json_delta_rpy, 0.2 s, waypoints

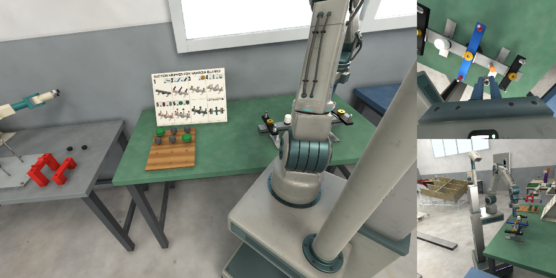R 116 -441 1013, 0 0 -100, -22 -98 0, 13. Base. Camera -33 451 1451, 56 -54 -63, -74 -66 -9

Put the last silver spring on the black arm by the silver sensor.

{"arm": {"position": {"x": -54.0, "y": -26.6, "z": -8.1}, "rotation": {"roll": -0.2, "pitch": 0.1, "yaw": -0.1}, "grip": 0.00}, "base": {"forward": 0.0, "left": -0.2, "turn_left": 0.0}}
